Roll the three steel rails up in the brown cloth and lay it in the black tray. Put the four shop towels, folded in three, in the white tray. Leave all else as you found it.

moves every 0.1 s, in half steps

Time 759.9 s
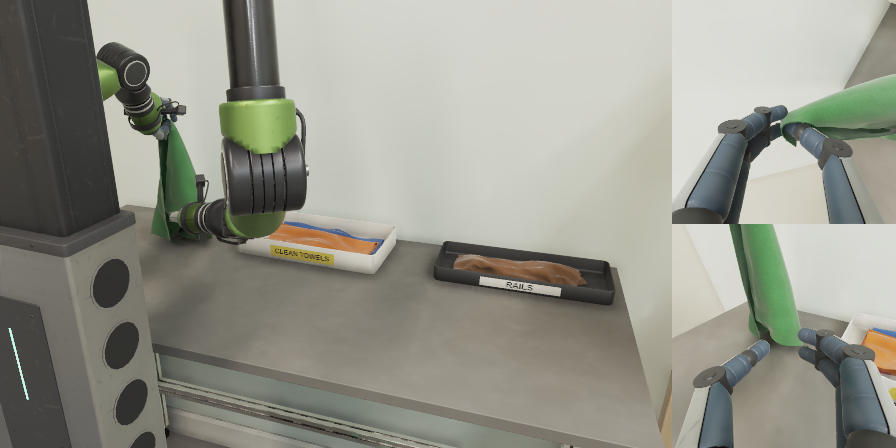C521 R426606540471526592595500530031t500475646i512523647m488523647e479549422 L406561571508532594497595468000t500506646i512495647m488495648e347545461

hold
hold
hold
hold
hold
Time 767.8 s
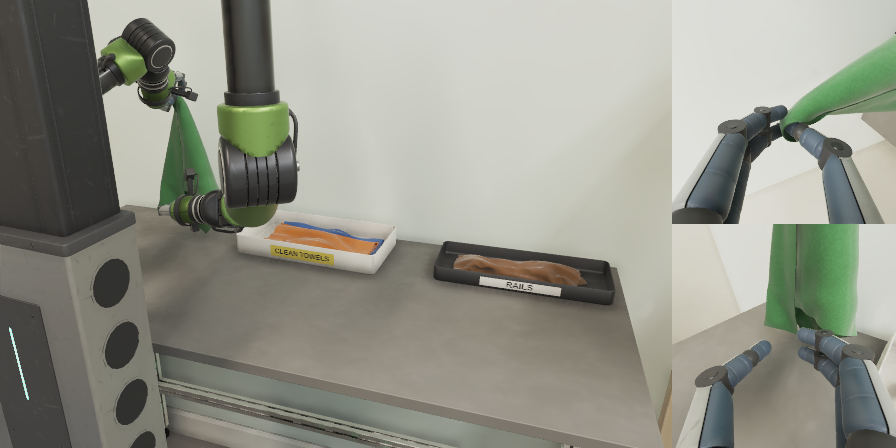C521 R415606551459525588590500543028t500477646i512523647m488522647e475552437 L411545575504522597465592480000t500505646i512495647m488497648e353550474

hold
hold
hold
hold
hold
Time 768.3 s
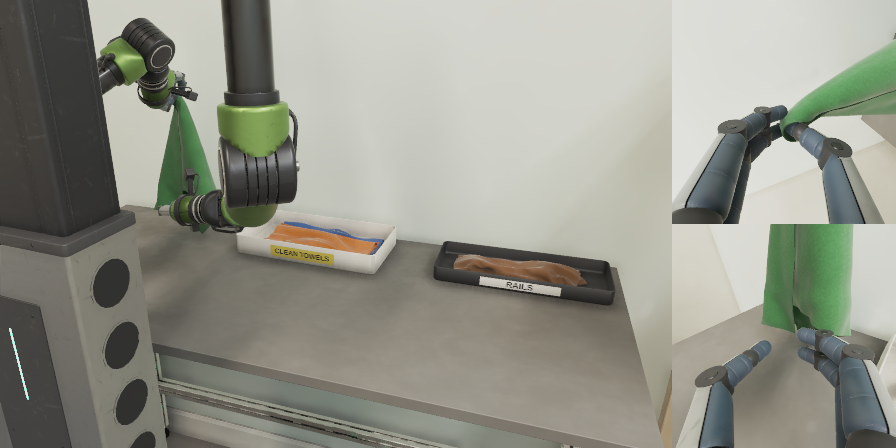C521 R415606551459525588590500543028t500477646i512523647m488522647e475552437 L411545575504522597465592480000t500505646i512495647m488497648e353550474

hold
hold
hold
hold
hold
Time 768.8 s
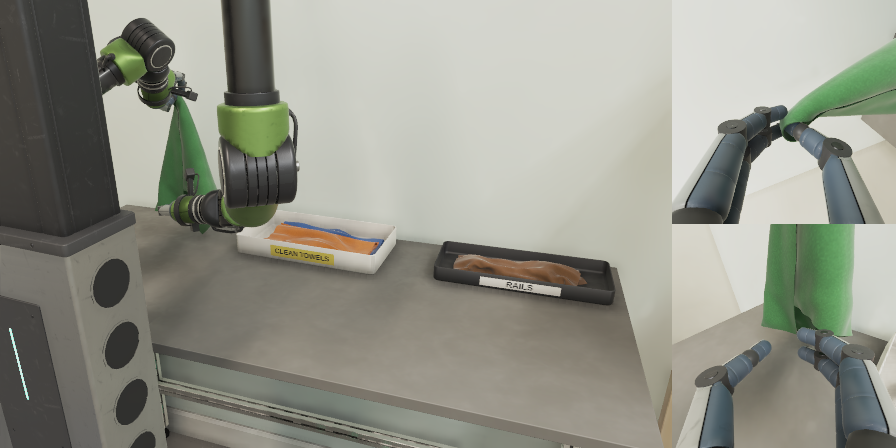C521 R415606551459525588590500543028t500477646i512523647m488522647e475552437 L411545575504522597465592480000t500505646i512495647m488497648e353550474

hold
hold
hold
hold
hold
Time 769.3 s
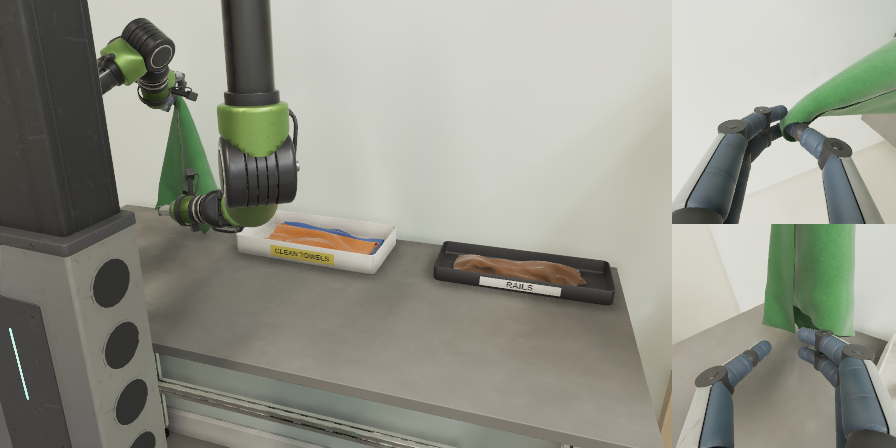C521 R415606551459525588590500543028t500477646i512523647m488522647e475552437 L411545575504522597465592480000t500505646i512495647m488497648e353550474

hold
hold
hold
hold
hold
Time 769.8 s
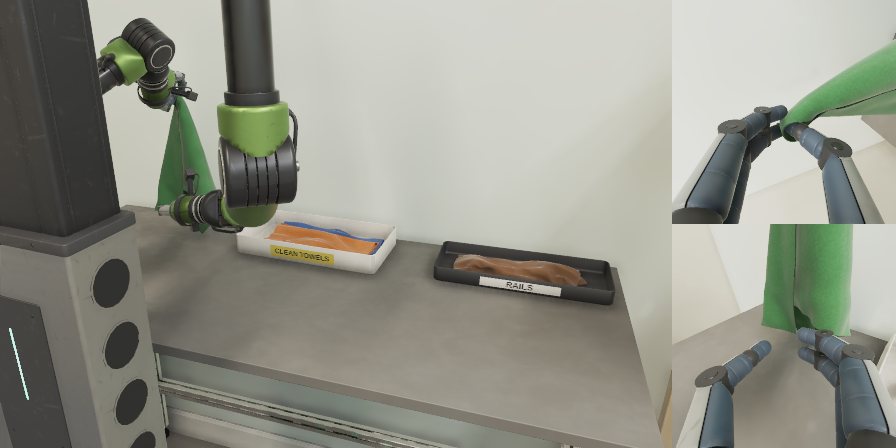C521 R415606551459525588590500543028t500477646i512523647m488522647e475552437 L411545575504522597465592480000t500505646i512495647m488497648e353550474

hold
hold
R508498496502498501500 L504496498
R519500494503496502500t500499500 L508494496
R529500493505494503500 L512492494503502499500
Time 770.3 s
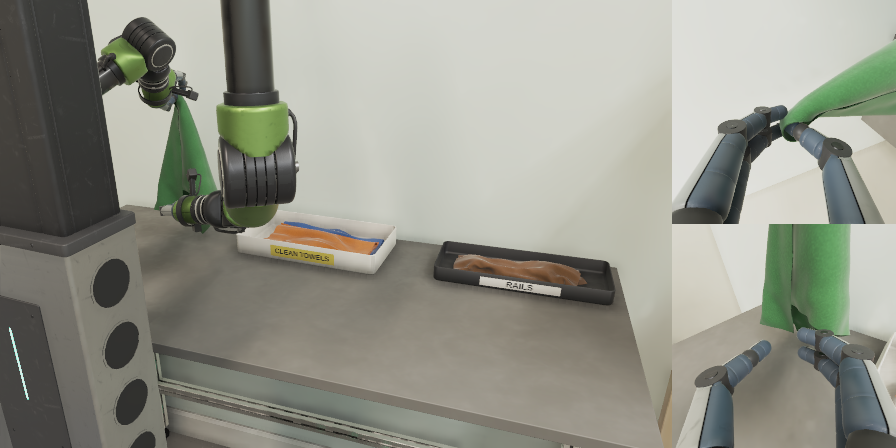C521 R416606551458524587590500544029t500477646i512523647m488522647e475552437 L412545575504522597465592480000t500505646i512495647m488497648e353550474

R533502494508492503500 L515490493
R537502496509492504500 L517488493504502501500
R537502496509490504500 L520486492
R536502498508490506500 L520486492504502501500
R532502500508490506500i500501500m500501500 L521486490
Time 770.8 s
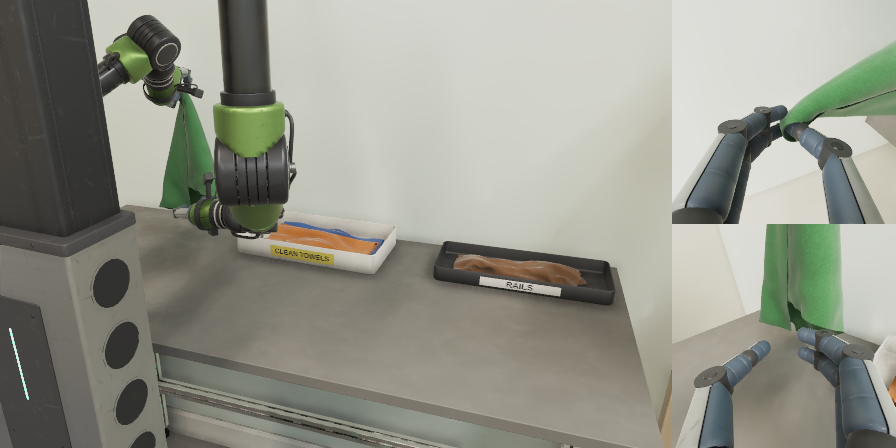C521 R423606551452518586587500549029t500476646i512523647m488522647e473552438 L415543574505520598465592483000t500505646i512495647m488497648e354550476

R527502504508490506500 L521486490503504499500
R523500509508488506500 L521486490503504499500
R518500513508486506500 L521486490
R517500514507486505500t500499500 L521486490504502501500
R517500517507488505500 L520486492504502501500
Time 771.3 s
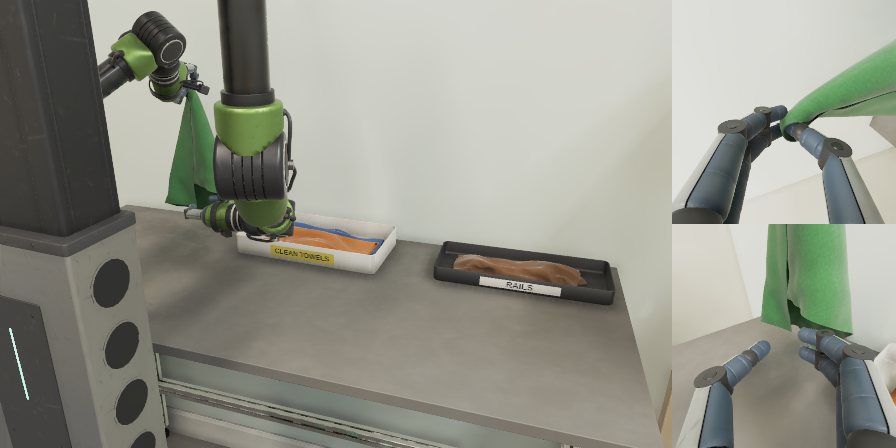C521 R427607553444511582583501556030t500476646i512523647m488523647e472552444 L419540572507518598464592485000t500505646i512495647m488497648e356551478

R516502519507488505500 L520486492
R515500520507488505500 L518486491503502499500
R514500519507488505500 L518486491503502499500
R509500518505490503500 L517488493503502499500
R507500517505492503500 L515490493503502499500
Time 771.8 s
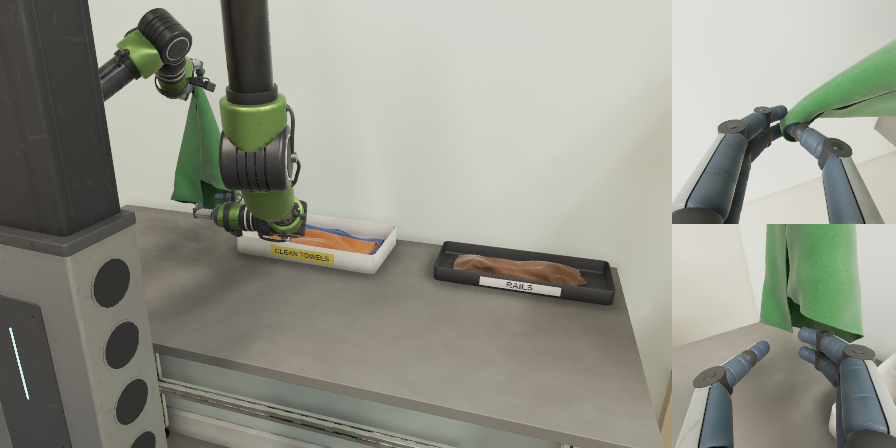C521 R429607557438506578578501562031t500475646i512523647m488523647e473552454 L423538571508516598464593487000t500505646i512495647m488497648e358551481

R505498513503494502500
hold
R502498501
hold
hold
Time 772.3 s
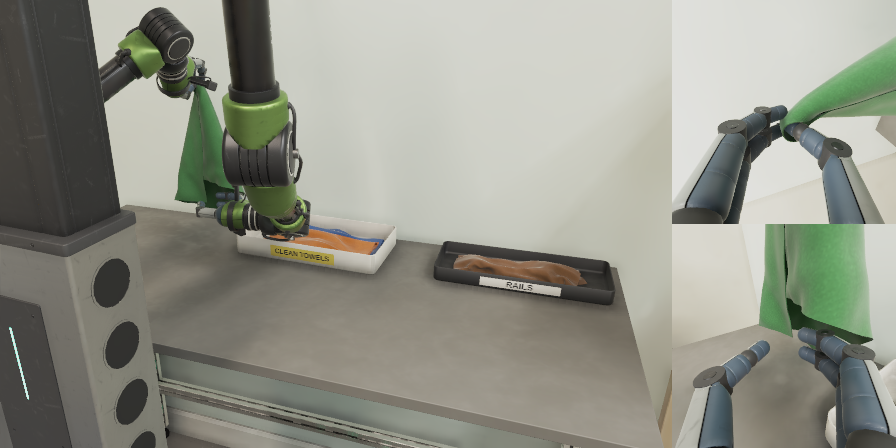C521 R430607558436505577577501564031t500475646i512523647m488523647e473552458 L424537571508516598464593488000t500505646i512495647m488497648e358551481

L499498497
hold
hold
hold
hold
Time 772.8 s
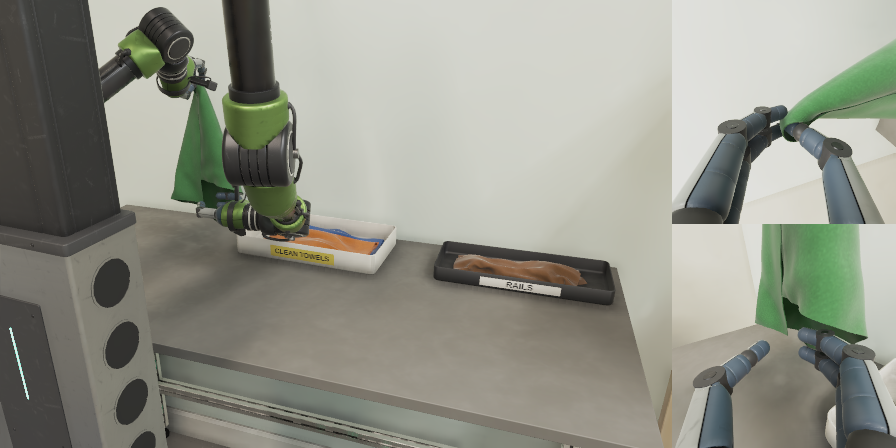C521 R430607558436505577577501564031t500475646i512523647m488523647e473552458 L424537571509516598464593488000t500505646i512495647m488497648e358551481

hold
hold
hold
hold
hold
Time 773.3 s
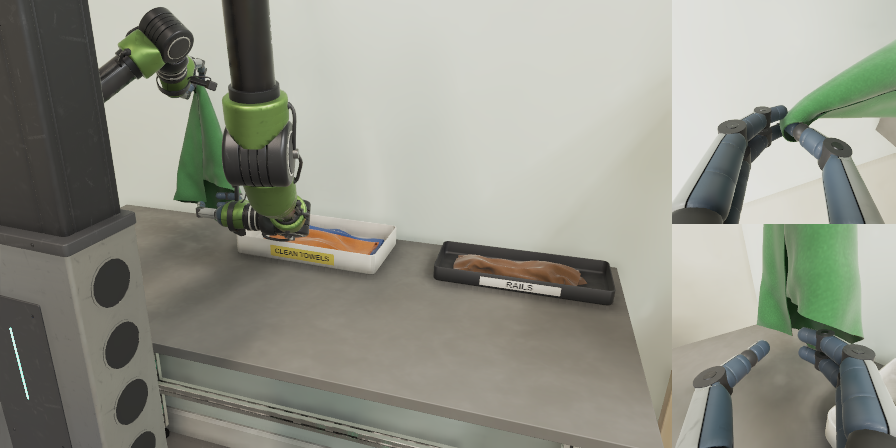C521 R430607558436505577577501564031t500475646i512523647m488523647e473552458 L424537571509516598464593488000t500505646i512495647m488497648e358551481

hold
hold
hold
hold
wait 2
R495500504t500499500i500501500m500501500
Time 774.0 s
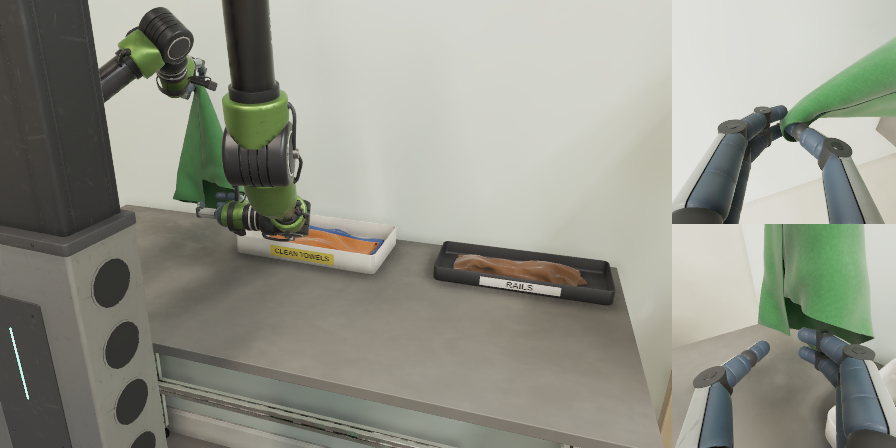C521 R430607558436505577577501564031t500475646i512523647m488523647e473552458 L424537571509516598464593488000t500505646i512495647m488497648e358551481

R490502508i500502500m500502500
R485502514t500499500
R481504516t500498500
R479502520i500501500
R478504521
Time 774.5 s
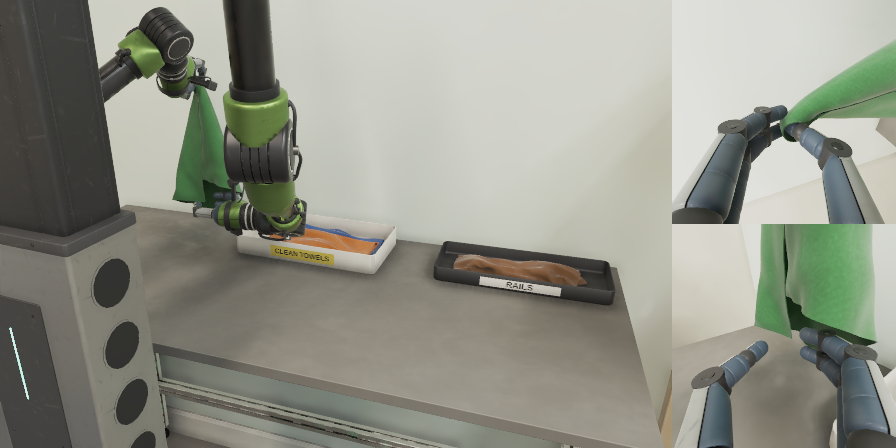C521 R428607560436505577577501564034t500474646i512525647m488525647e473551462 L424537571508516598464593488000t500505646i512495647m488497648e358551481

R476502525
R475502526
R473500528
R472500529
R472500529
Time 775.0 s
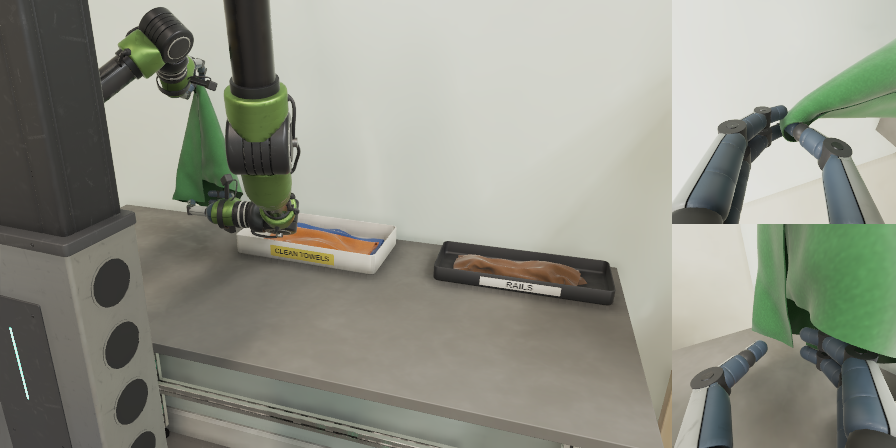C521 R423608566436505577577501564036t500473646i512526647m488525647e472550468 L424537571508516598464593488000t500505646i512495647m488497648e358551481

R473500528
R475500526
R475498526
R477498523
R478498521
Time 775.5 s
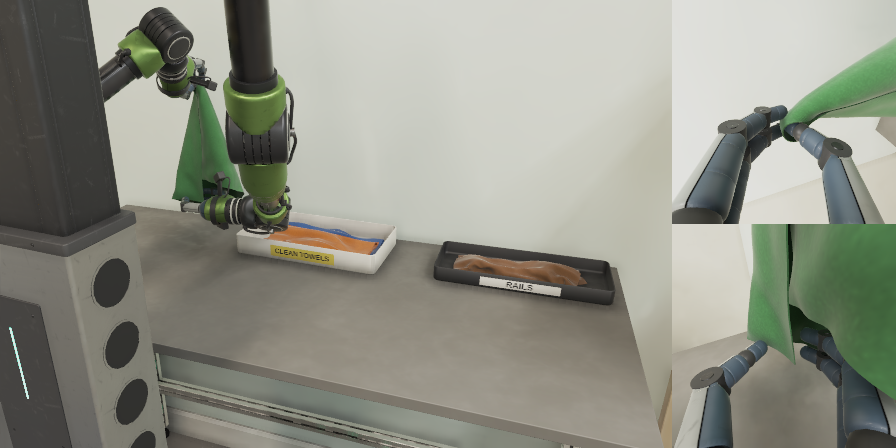C521 R418608571436505577577501564036t500473646i512526647m488525647e470547476 L424537571508516598464593488000t500505646i512495647m488497648e358551481

R485500514
hold
hold
hold
hold
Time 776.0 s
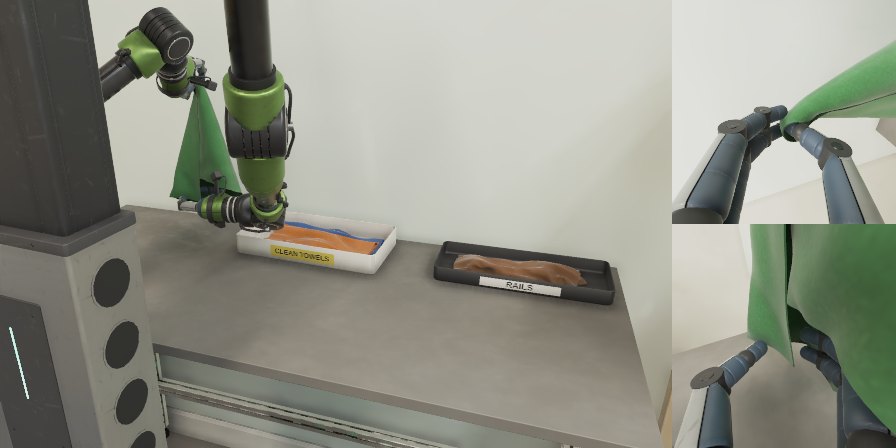C521 R416608573436505577577501564036t500473646i512526647m488525647e470546479 L424537571509516598464593488000t500505646i512495647m488497648e358551481

hold
hold
hold
hold
hold
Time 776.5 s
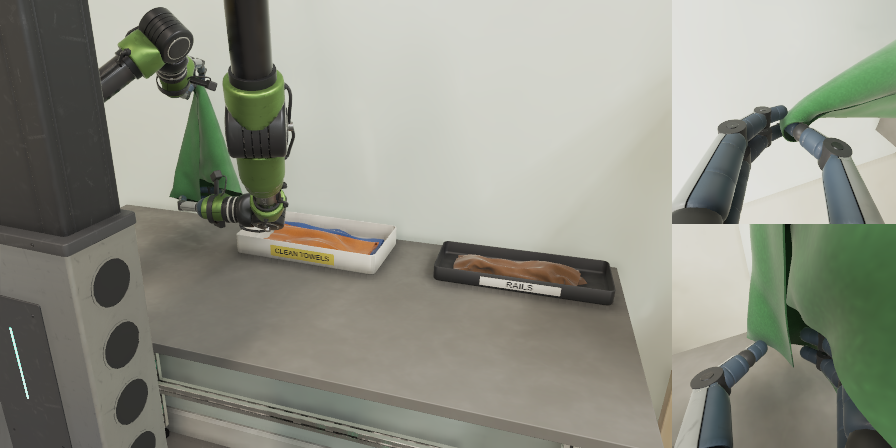C521 R416608573436505577577501564036t500473646i512526647m488525647e470546480 L424537571509516598464593488000t500505646i512495647m488497648e358551481

hold
hold
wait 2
R497498501t500506500i500495500m500493500
R493498503
R492498504t500506500i500495500m500493500
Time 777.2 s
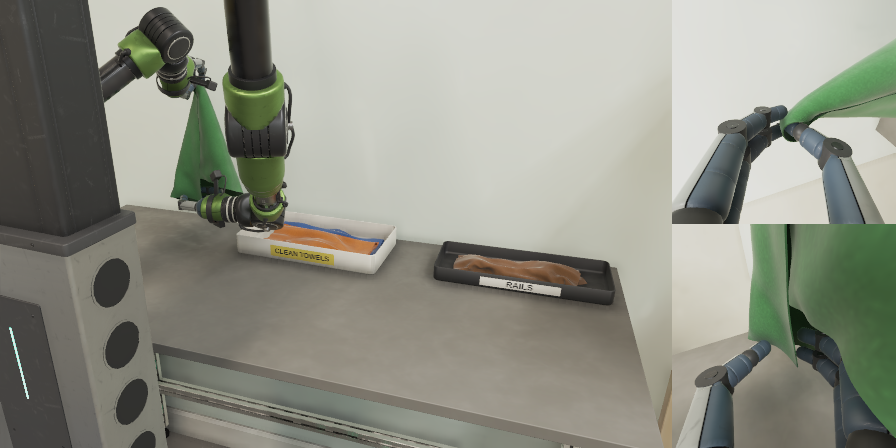C521 R415608574436505577577501564026t500478646i512522647m488520647e470546480 L424537571509516598464593488000t500505646i512495647m488497648e358551481

Rt500506500i500495500m500493500
Rt500506500i500495500m500493500
Rt500506500i500495500m500493500
Rt500506500i500494500m500493499
Rt500506500i500494500m500493499
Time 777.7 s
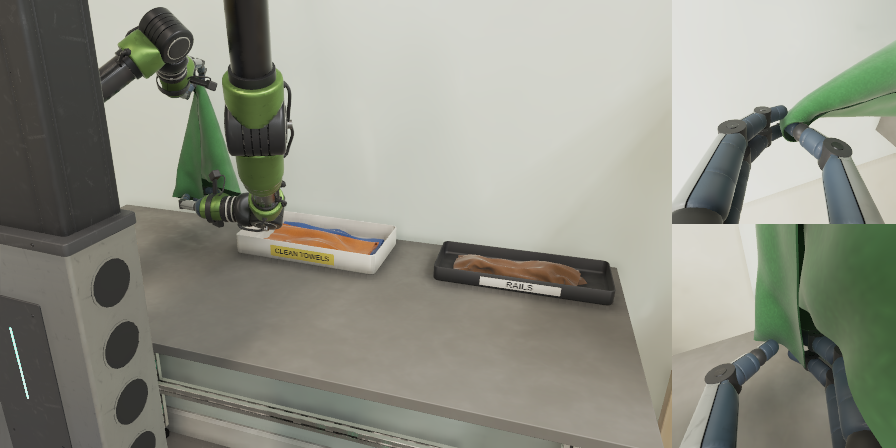C521 R415608574436505577577501564009t500486646i512515647m488510647e469545481 L424537571509516598464593488000t500505646i512495647m488497648e358551481

Rt500506500i500494500m500494500
Rt500506500i500494500m500495500
Rt500506500i500494500m500494500
Rt500506500i500494500m500494500
Rt500506499i500494499
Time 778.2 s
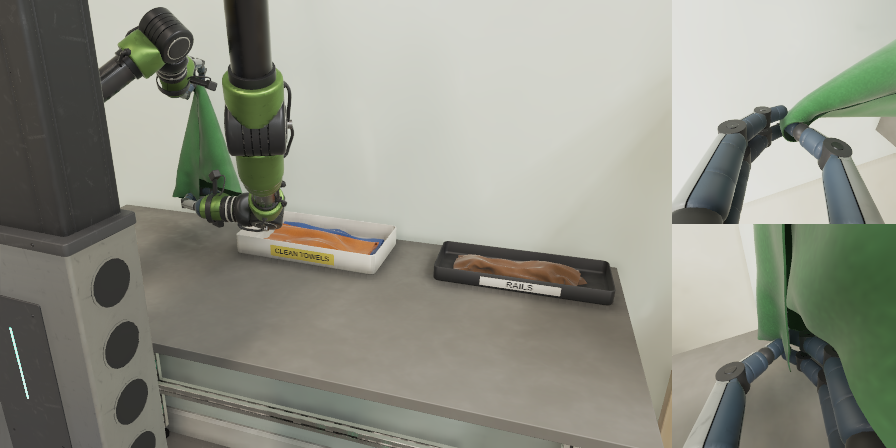C521 R415608574436505577577501564000t500494646i512507647m488504648e469545481 L424537571509516598464593488000t500505646i512495647m488497648e358551481

Rt500505499i500494499
Rt500505498i500496499m500495498
Rt500511494i500492496m500491495
Rt500516491i500488494m500487493
Rt500517491i500487494m500486493
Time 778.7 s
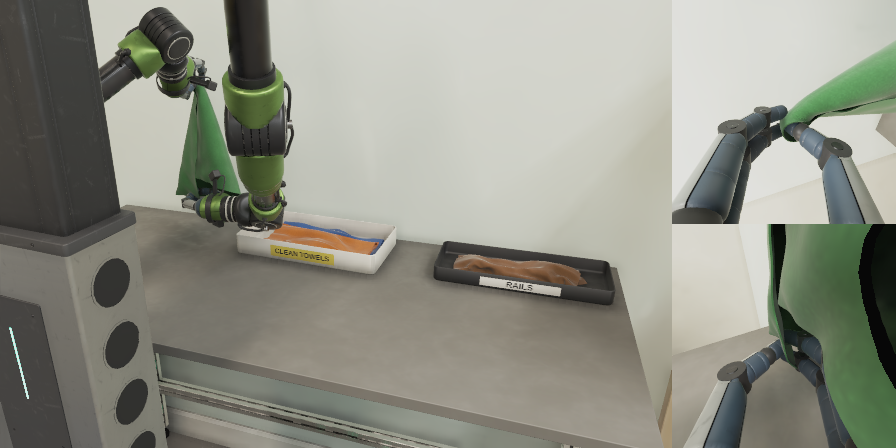C521 R415608574436505577577501564000t500496645i512505647m488501647e469545481 L424537571509516598464593488000t500505646i512495647m488497648e358551481

Ri500487494
hold
hold
hold
hold
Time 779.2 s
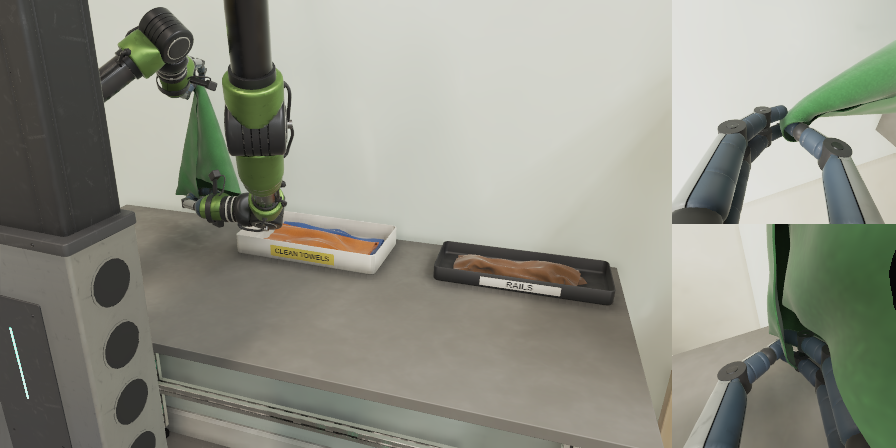C521 R415608574436505577577501564000t500496645i512505647m488501647e469545481 L424537571509516598464593488000t500505646i512495647m488497648e358551481

hold
hold
hold
hold
hold
B496500500
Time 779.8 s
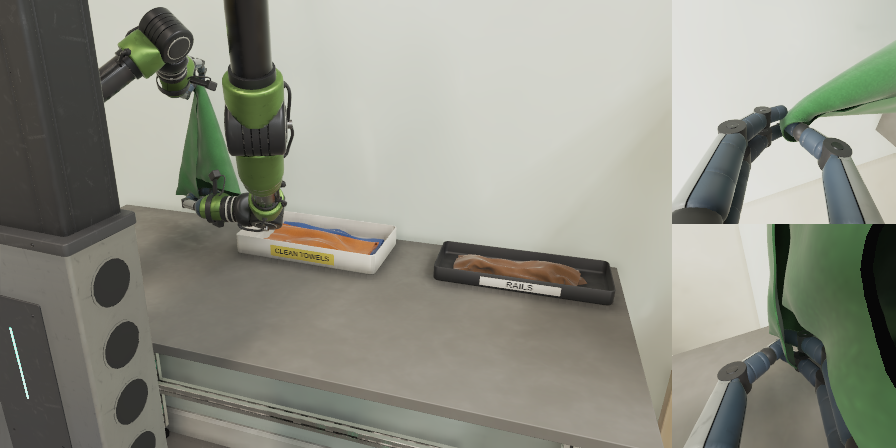C521 R415608574436505577577501564000t500496645i512505647m488501647e469545481 L424537571509516598464593488000t500505646i512495647m488497648e358551481

B484500500
B469500500
B455500501
B445500501
B439500501
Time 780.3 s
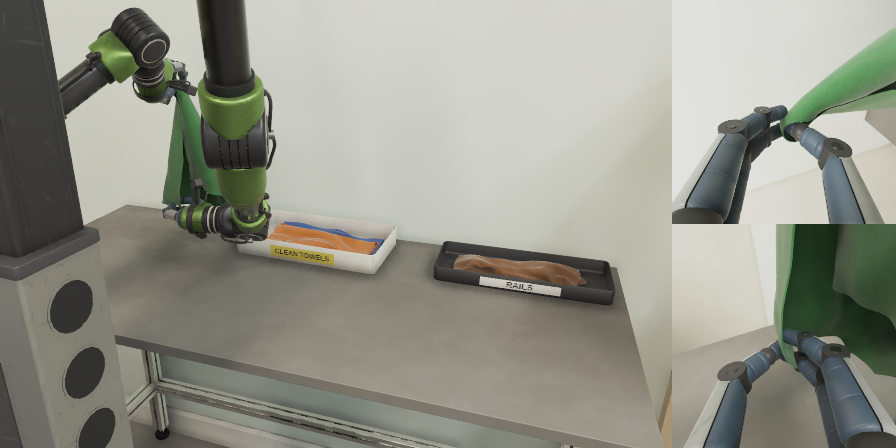C521 R407608555436505577577501564000t500496645i512505647m488501647e463546464 L416537552508516598464593488000t500505646i512495647m488497648e351551465

B440500501
B445500501
R504502508500500500500 B455500501
B469500500
B485500500
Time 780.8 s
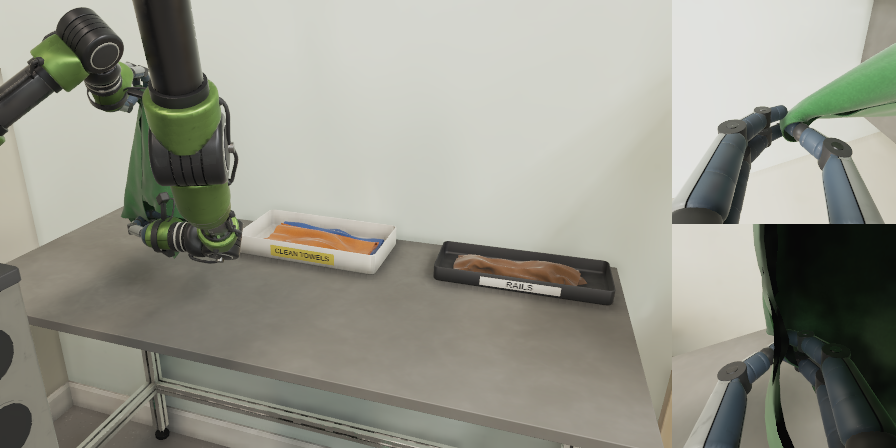C521 R397608532436505577577500564000t500496645i512505647m488501647e453545441 L406537529508515598464593488000t500505646i512495647m488497648e342551441

hold
hold
hold
R499500497
hold
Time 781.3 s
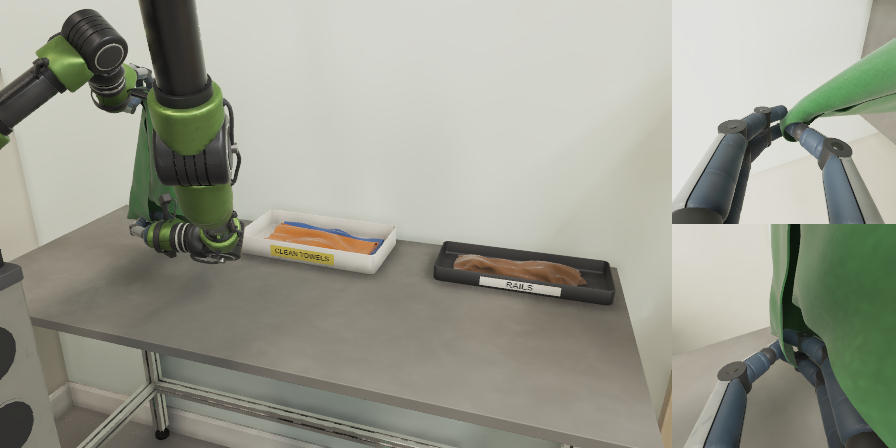C521 R398609534436505576577500564000t500496645i512505647m488501647e452546440 L407538531508516598464593488000t500505646i512495647m488497648e342551440

hold
hold
hold
hold
hold
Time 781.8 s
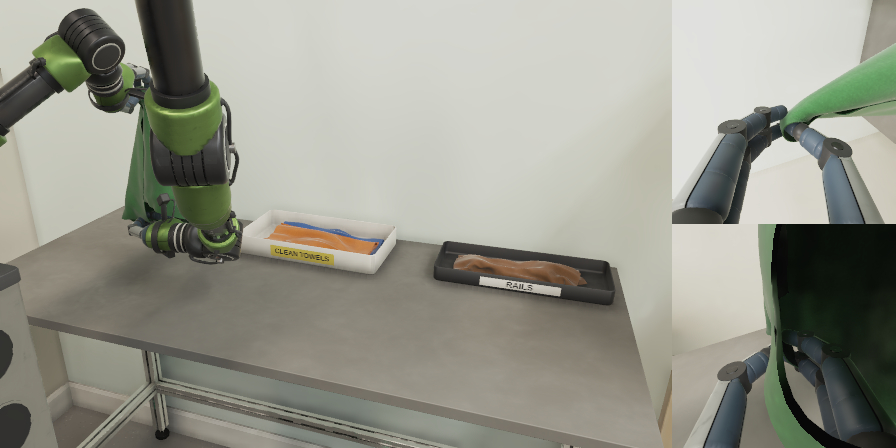C521 R398608533436505576577500564000t500496645i512505647m488501647e452545440 L407537530508516598464593488000t500505646i512495647m488497648e341551440

hold
R499498494
hold
hold
hold
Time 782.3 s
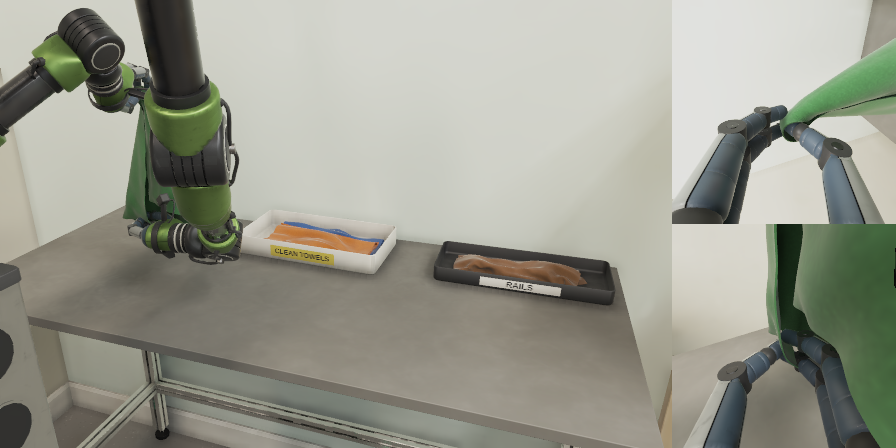C521 R397608533436505576577500564000t500496645i512505647m488501647e452546440 L407537530508516598464593488000t500505646i512495647m488497648e341551440

hold
hold
hold
hold
R498498489498502499500 L500498500498500496500
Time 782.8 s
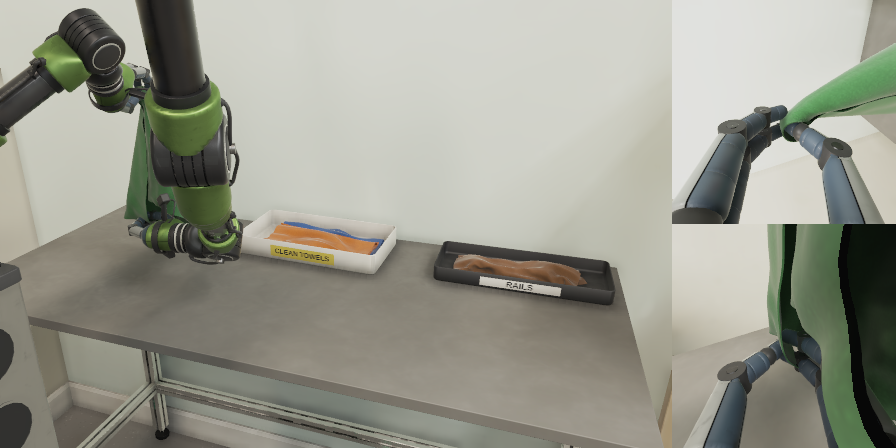C521 R397608533436505576577500564000t500496645i512505647m488501647e452546440 L407537530508516598464593488000t500505646i512495647m488497648e341551440

R497498483495504497500 L501498506497500491500
R495496475493506495500 L500500510495502487500
R497494473492508494500 L502500511494502484500
R497492469492510494500 L503502514493502483500
R496492468490510493500 L503502514493502483500
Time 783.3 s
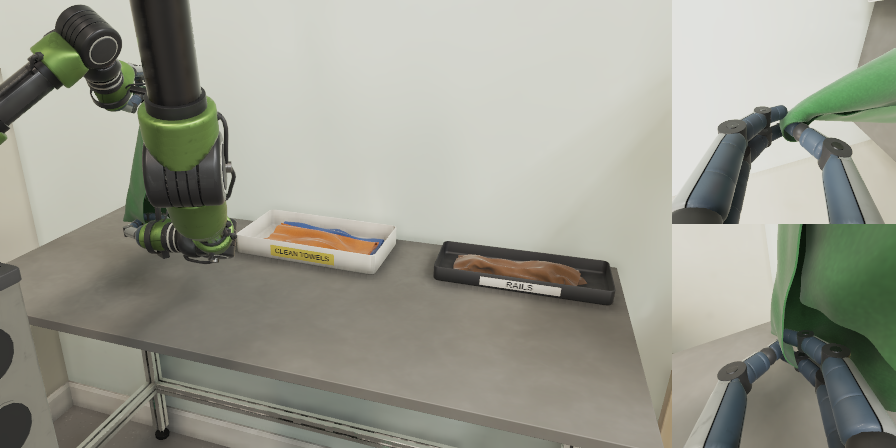C521 R397608529440511579579501561000t500496645i512505647m488501647e453549429 L407538532510519598473595485000t500505646i512495647m488497648e342551439

R494490467490512493500 L503502517491502482500
R496488468490512493500 L504504519491502482500
R496488468489512492500 L504504519490502479500
R496488468489512492500 L504504522490502479500
R494486467489512492500 L504506522489502478500
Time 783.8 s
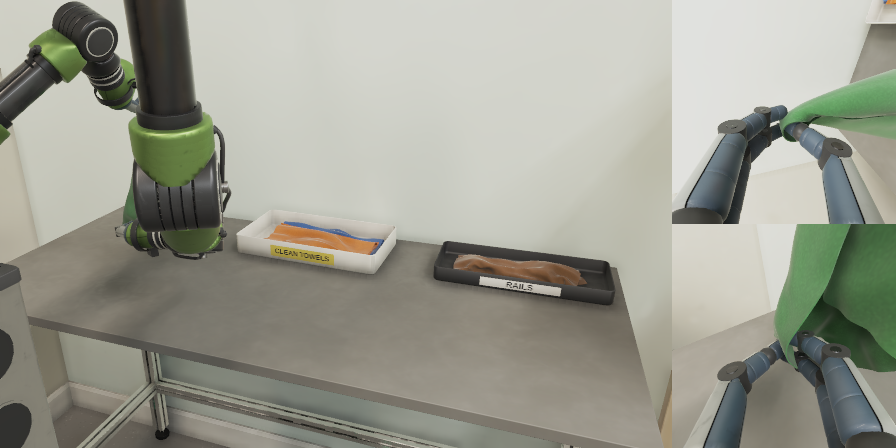C521 R396606523447520582584501554000t500496645i512505647m488501647e454552415 L408539537514523596485597479000t500505646i512495647m488497648e344552439

R494486467489512492500 L503506524489502478500
R493484468489512492500 L503506524489502478500
R494484469489512492500 L503508527489500478500
R493482468487512494500 L505508528487500476500
R493480468487512494500 L507510529487500476500
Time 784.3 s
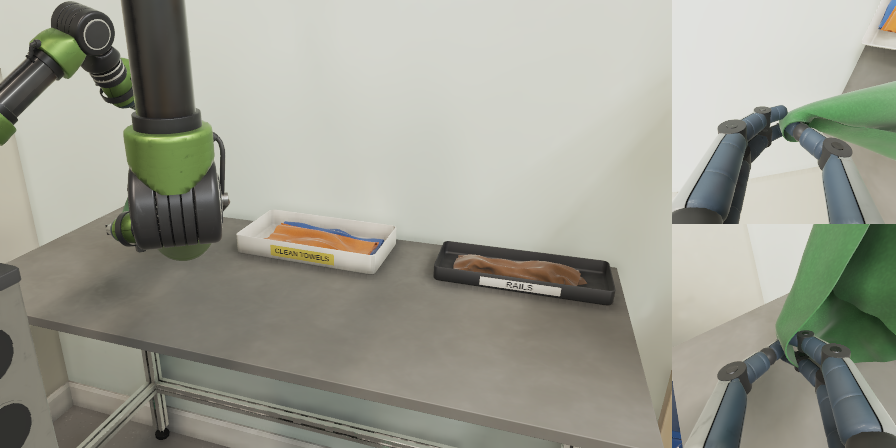C521 R395604517454530584588500548000t500496645i512505647m488501647e456552404 L409541542519528594500596471000t500505645i512495647m488497648e347552440

R492476470487512494500 L506512531487500476500
R493474471487512494500 L506514531487500476500
R493472471489512495500 L504514532485498475500
R494470474489512495500 L504516532485498475500
R494470477487512494500 L504518532485498475500
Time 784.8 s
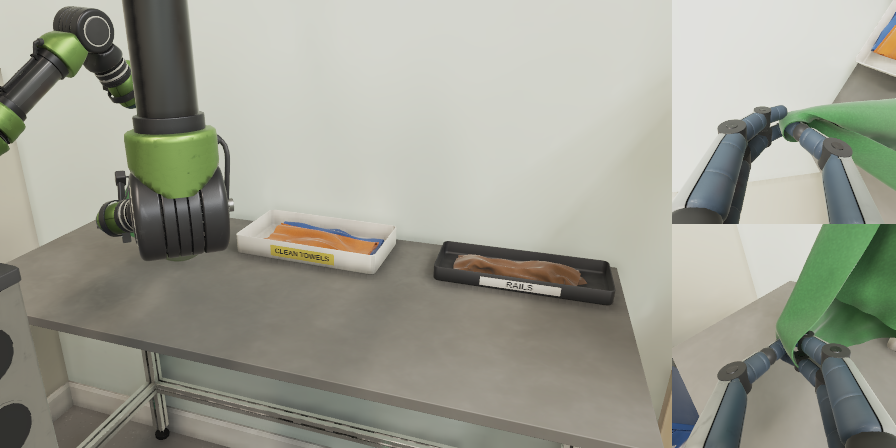C521 R394599512463539584591500540000t500496645i512505647m488501647e459552396 L410544548523533591515592463000t500505645i512495647m488497648e351552443

R495468479487512494500 L506518533485500475500
R497466483487512494500 L506518533485498475500
R497464486489510495500 L506518533484498477500
R498462489490510498500 L506520533484496477500
R498462489490510498500 L507522536483496479500
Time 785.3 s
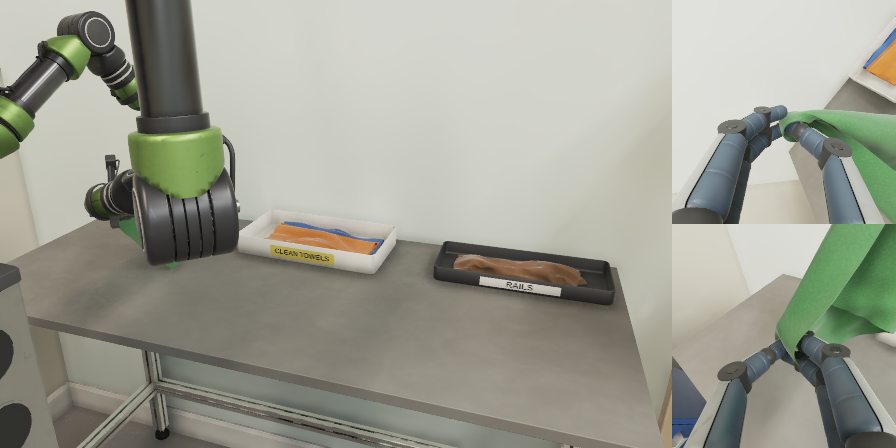C521 R394593510470547583594500534000t500497645i512505647m488501647e461551392 L412548555527539588529584454000t500505645i512495647m488497648e354552447

R500462490490510498500 L508524535483496479500
R498460492491508496500 L506524533485498480500
R500460493492508497500 L504522532485498480500
R499458494492508497500 L504522529486496478500
R499458494491508499500 L504520529485496480500
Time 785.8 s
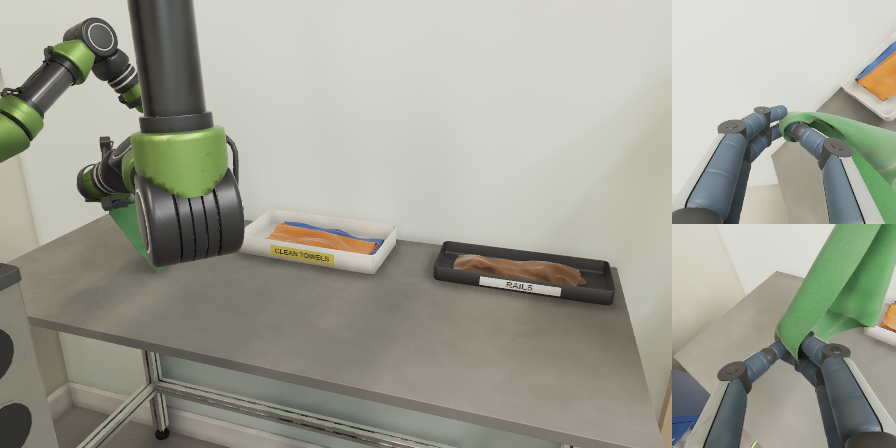C521 R394586509476552582596500528000t500497645i512505647m488501647e463551391 L413553562531543585542574447000t500505645i512495647m488497648e356552453

R501458496491508499500 L505520525485496480500
R502458497492508497500 L505516525484496481500
R501460498492506497500 L504516522484496481500
R501460498494506498500 L502514521485494483500
R502460501494506498500 L502514518485494483500
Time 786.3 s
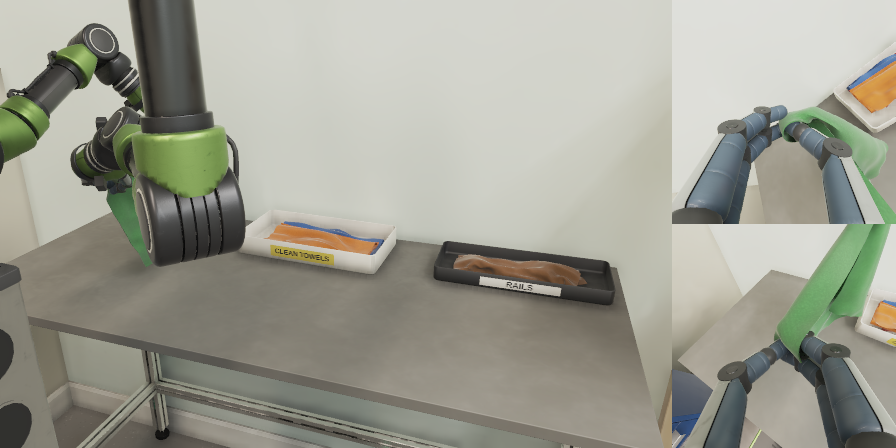C521 R394578508480557580597500524000t500497645i512505647m488501647e463551392 L414557567534548581552562441000t500505645i512495647m488497648e357552457

R503460499 L503512517487494484500
R503460499496504499500 L501512516486494485500
R503462499496504499500 L501512513486496485500
R503462499496504499500 L501510513487496486500
R502464501496504499500 L501510513487496486500
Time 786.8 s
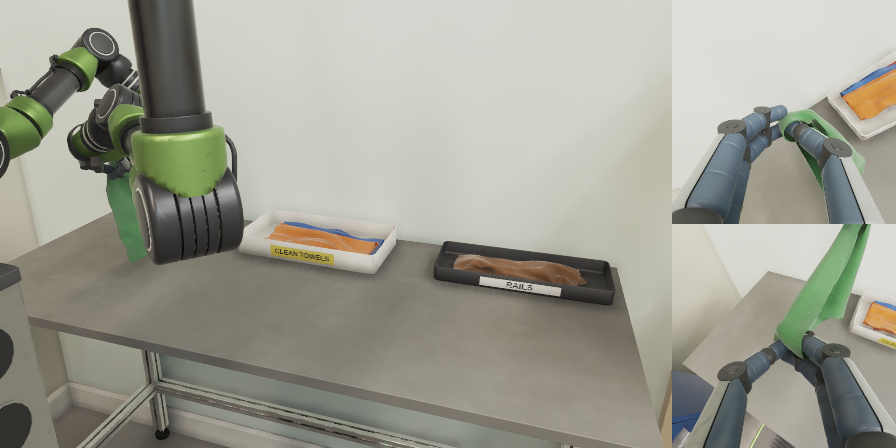C521 R395571509483560578598500521000t500497645i512505647m488501647e462551393 L414559570536552577559551438000t500505645i512495647m488497648e358551461

R503466502496504499500 L500508510489496488500
R502466504 L502508508489496488500
R503470502497504498500 L501506506491496489500
R502478501 L499504504
hold
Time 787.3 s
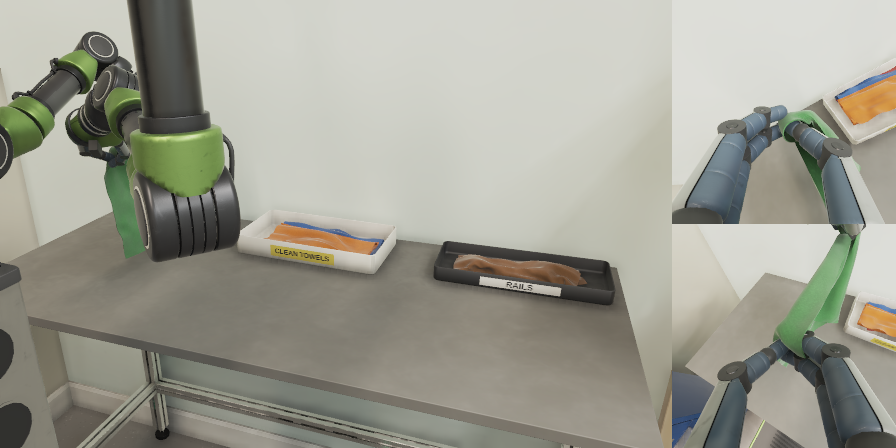C521 R395566510485562577598500519000t500497645i512505647m488501647e461552396 L414561572538554575564543436000t500505645i512495647m488497648e358551463

R499494497 L500498500498500499500
hold
hold
hold
hold
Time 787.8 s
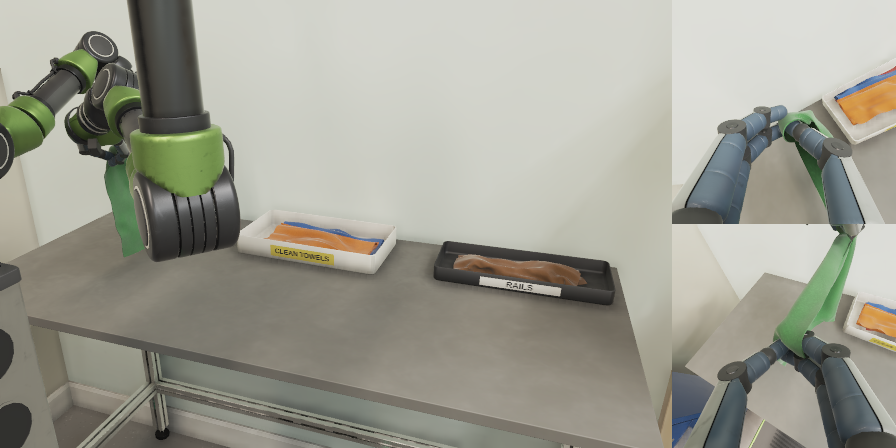C521 R395566510486562577598500519000t500497645i512505647m488501647e460552396 L414561572538554575564542436000t500505645i512495647m488497648e358551463

hold
hold
L499498494
hold
hold
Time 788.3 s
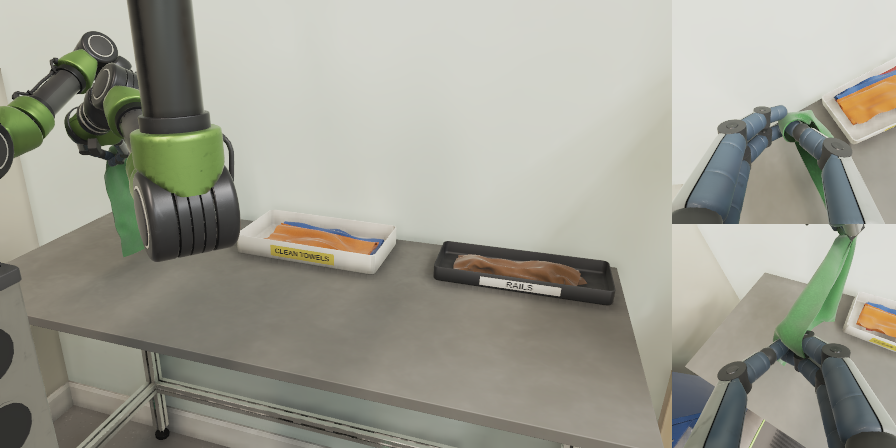C521 R395566510486562577598500519000t500497645i512505647m488501647e460552396 L414561572538554575564542436000t500505645i512495647m488497648e358551463

hold
hold
hold
hold
hold
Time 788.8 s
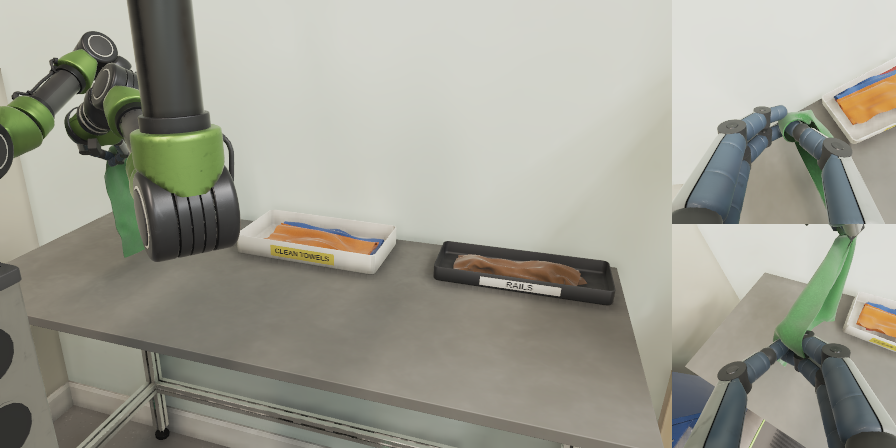C521 R395566510486562577598500519000t500497645i512505647m488501647e460552396 L414561572538554575564542436000t500505645i512495647m488497648e358551463

hold
hold
hold
hold
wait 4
B497500500
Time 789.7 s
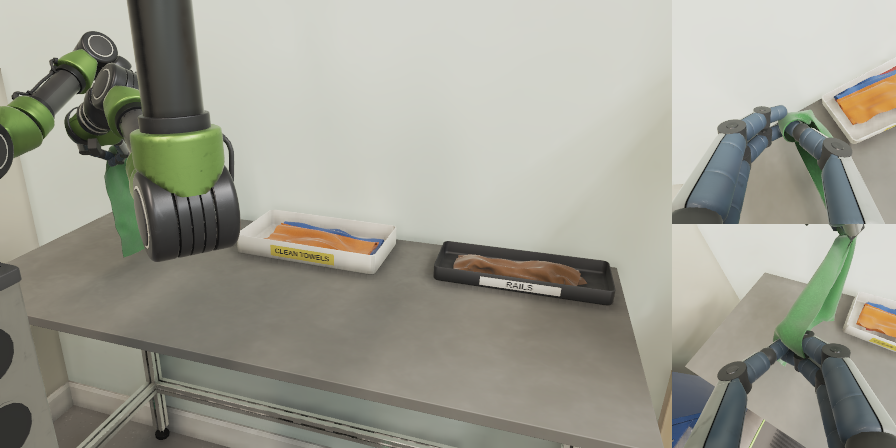C521 R395566510486562577598500519000t500497645i512505647m488501647e460552396 L414561572538554575564542436000t500505645i512495647m488497648e358551463

B487499501
B472498503
B458496505
B448496506
B444496507
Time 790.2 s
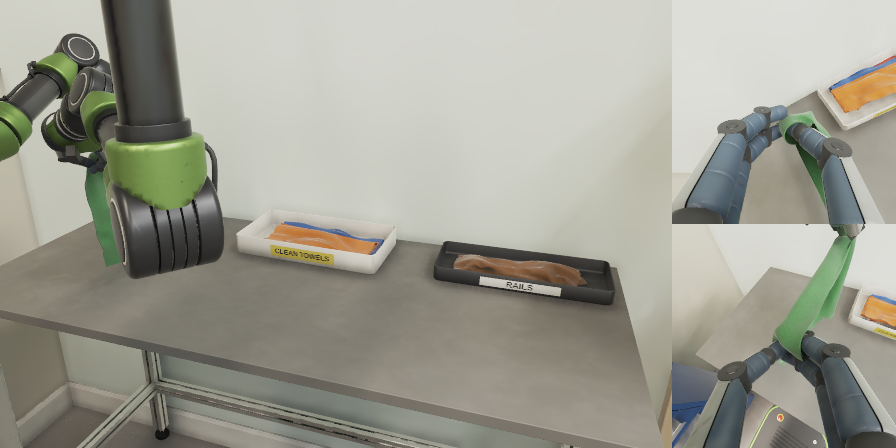C521 R389566495484562577598500520000t500497645i512505647m488501647e456552381 L407561558537555575565542437000t500505645i512495647m488497648e352551447

B447496506
B457496505
R505504513499500502500 B471497503
B487499502
hold
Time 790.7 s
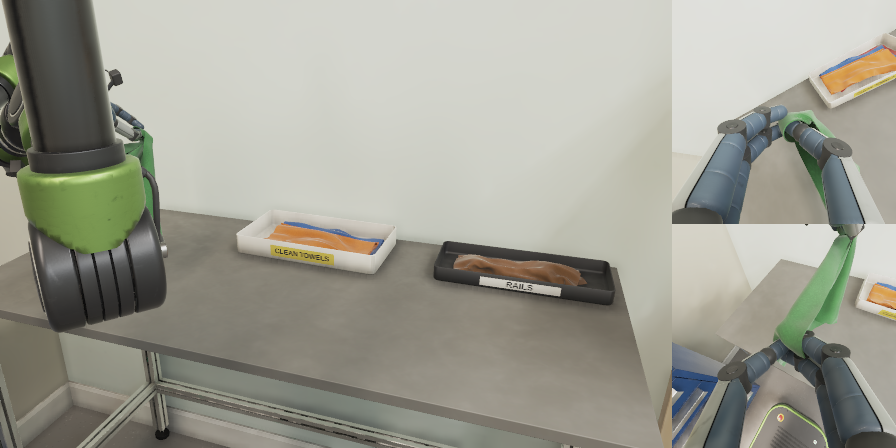C521 R382565474483561577598500521000t500497645i512505647m488501647e450552364 L399560537536554576566542438000t500505645i512495647m488497648e346551428

hold
hold
hold
L496492488
hold
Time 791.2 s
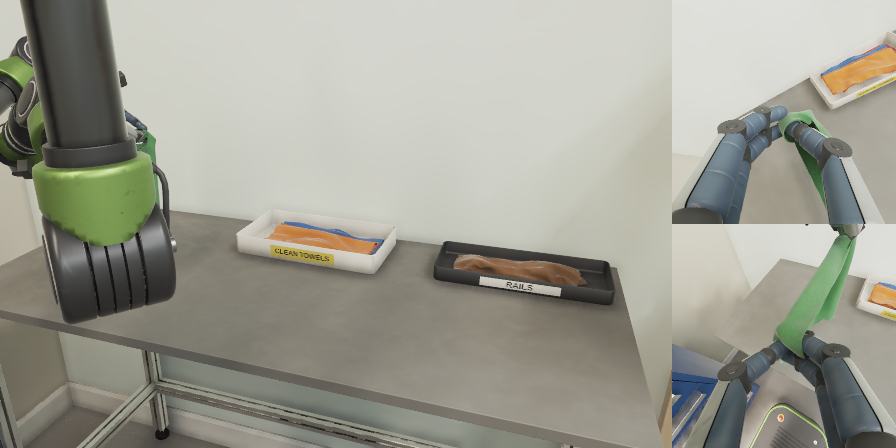C521 R382566476483562577598500522000t500497645i512505647m488501647e451552364 L399561539536554576566542438000t500505645i512495647m488497648e346551428

hold
hold
hold
hold
hold
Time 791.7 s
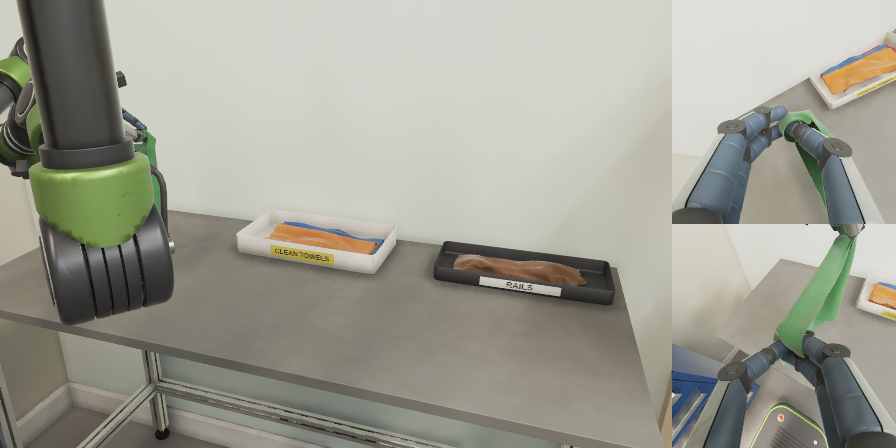C521 R382566476483562577598500521000t500497645i512505647m488501647e451552364 L399561539536555576566542438000t500505645i512495647m488497648e346551429

hold
hold
hold
hold
hold
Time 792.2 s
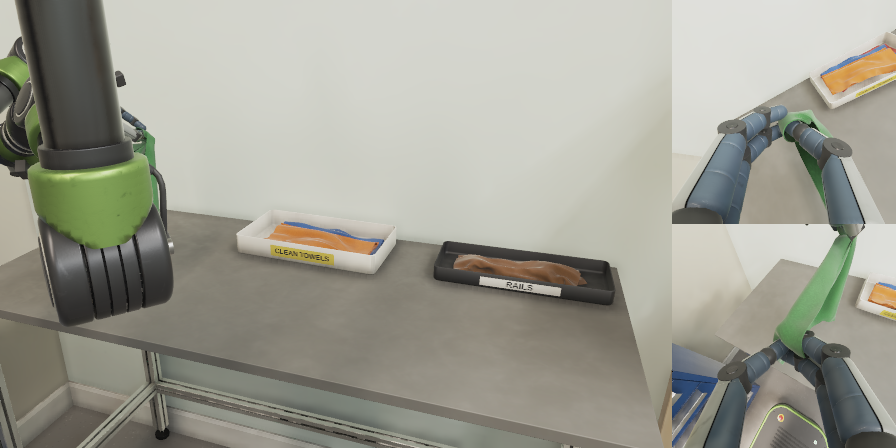C521 R382565476483562577598500522000t500497645i512505647m488501647e451552364 L399561539536554576566542438000t500505645i512495647m488497648e346551428

hold
hold
hold
hold
hold
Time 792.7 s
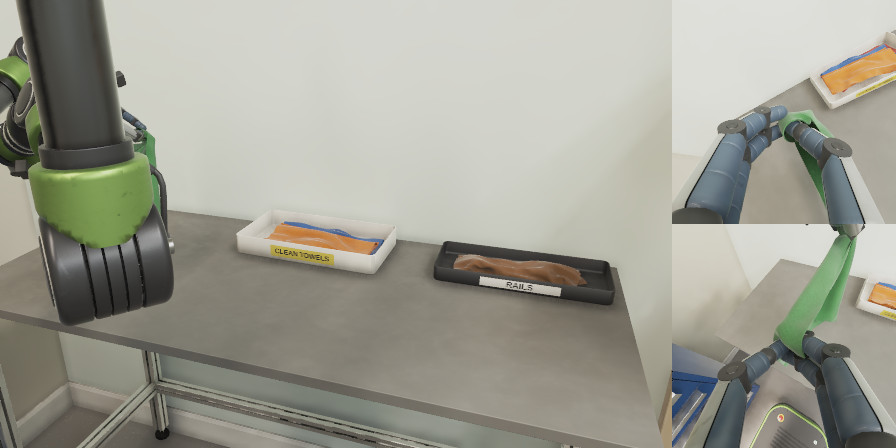C521 R382565476483562577598500522000t500497645i512505647m488501647e451552364 L399561539536554576566542438000t500505645i512495647m488497648e346551428

hold
hold
hold
hold
hold
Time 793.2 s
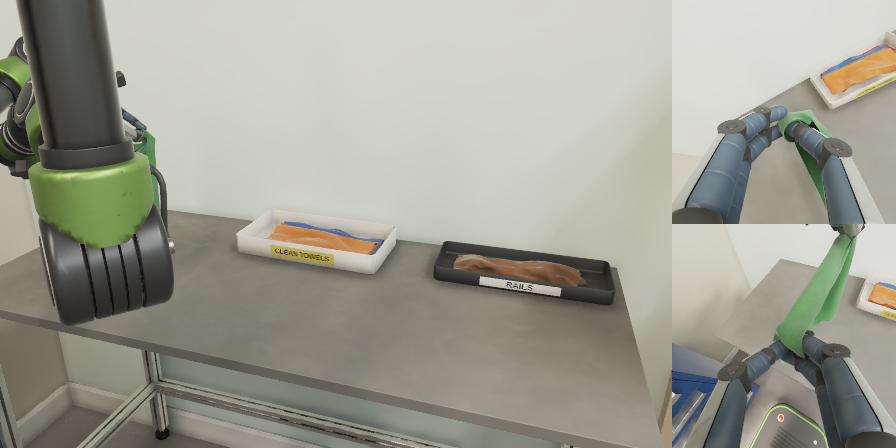C521 R382566476483562577598500522000t500497645i512505647m488501647e451552364 L399561539536554576566542438000t500505645i512495647m488497648e346551428

hold
hold
hold
hold
hold
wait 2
